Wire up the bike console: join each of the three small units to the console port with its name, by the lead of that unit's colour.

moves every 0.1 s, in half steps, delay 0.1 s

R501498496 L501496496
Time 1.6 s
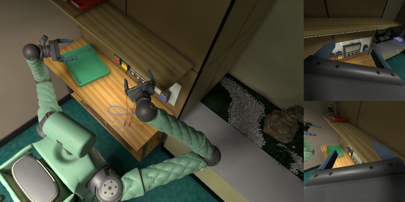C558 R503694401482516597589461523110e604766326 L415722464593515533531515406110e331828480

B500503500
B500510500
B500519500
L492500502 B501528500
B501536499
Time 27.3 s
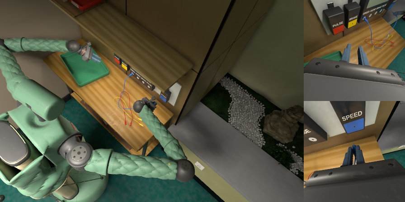C558 R543833447555564553569500428011e569776309 L433810524579561500500499400022e264782516

R535488510
R515496508
R505498503
hold
hold
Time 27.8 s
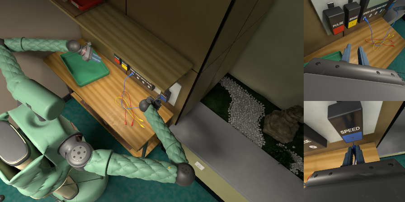C558 R549831449553564556572500431011e568774303 L433810524579561500500499400022e264782516

hold
hold
hold
hold
hold
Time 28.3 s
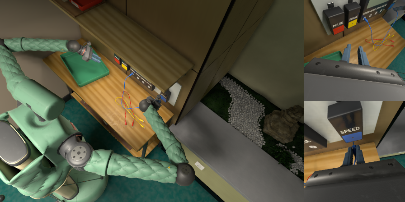C558 R549831449553564556572500431011e568774303 L433810524579561500500499400022e264782516

R503496501
R508496506
R514498510
R515500514
R515498514e502494520
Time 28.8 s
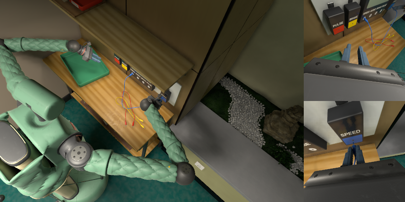C558 R551831451553564556572500431011e568774305 L433810524579561500500499400022e264782516

R514498512
R509496508500500500500
hold
hold
hold
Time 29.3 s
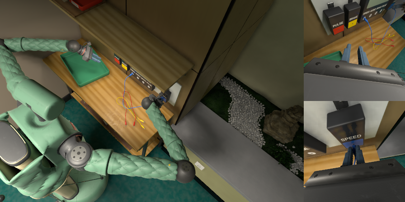C558 R553831453553564555572500431011e568773307 L433810524579561500500499400022e264782516

hold
R506498506502500499500
R512498511503500497500
R515498514
R515498514
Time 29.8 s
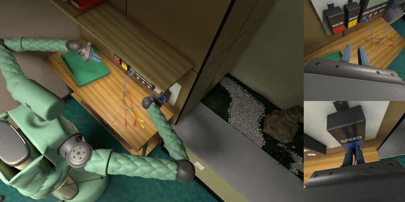C558 R554831454554564555572499430011e568773307 L433810524579561500500499400022e264782516

R513498513504500499500
R511498509
R505498503504500499500
R499498498502500499500
R499498496
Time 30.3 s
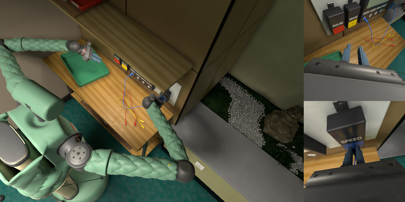C558 R554831454553564555572500430011e568774307 L433810524579561500500499400022e264782517

hold
hold
R499498498500500500511
hold
hold
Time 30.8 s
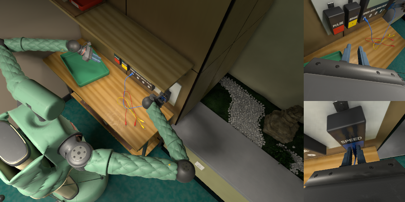C558 R554831454554564555572500430022e568774307 L433810524579561500501499400022e264782516

hold
R496492493 L508498493501502502500
R493482490 L521502487501508504500
R488472476500498500500e498484486 L545508477502516506500
R482464457499492503500 L571514465503524510500
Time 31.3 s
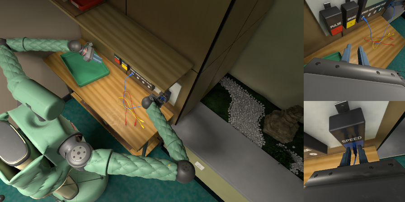C558 R553829453553564555572500431022e568773306 L436811523578563497496500400022e266783518

R480468433496484506500 L590520454504532513500
R481482409490476507500 L598520452504536513500
R485488395490470507500 L597520450504536513500
R485488389492468507500 L595520450505536515500
R485486387497466503500 L597520450504536513500
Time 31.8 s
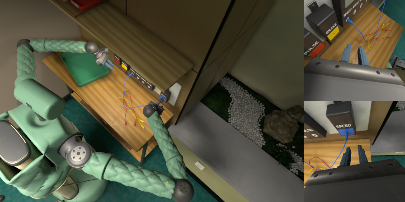C558 R548823432539570560584500446022e562771282 L460817511566572477467501406022e296796533

R483480390504464499500 L597522448503538510500
R486478406506468498500 L585524439502538506500e633532522
R491480432506476498500 L568524425501538502500e618528513
R493488460504486499500 L552528414500538500500
R495494485 L541530405499538498500
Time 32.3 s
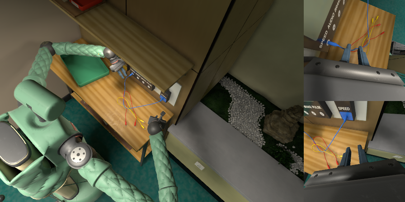C558 R545819408522568570595500470022e544776246 L483824494549576458436499423022e332805541

R496496499500498500500 L538532397499538498500
L536532396498538501500
L534530397497540499500
L533528395499540498500e604530483
L533528395499540498500e606528478
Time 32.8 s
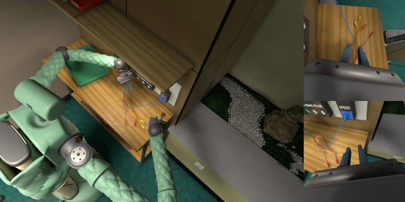C558 R545819407521568570596500471022e542776243 L494833467531575442413499451022e357815539

L535528399499540498500e608530471
L533530399497538499500e609530465
L533530399498538501500
L529534409500536500500
L524546419499536498500
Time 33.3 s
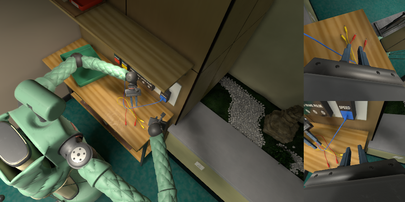C558 R545819408521568570596500471022e542776243 L503841439509575434401499486022e384821532

L514560447499528498500
L504576473502522499500
L498574492502516499500
L496558499502512499500
L496534501502508499500
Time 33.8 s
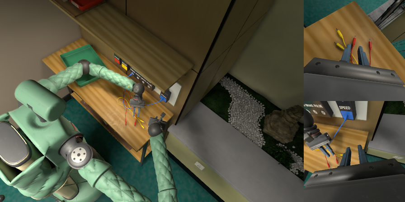C558 R545819408521568570596500471022e542776243 L506860429494575434400500508022e397830523

L498512501
hold
hold
hold
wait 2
R496498501 L497498503
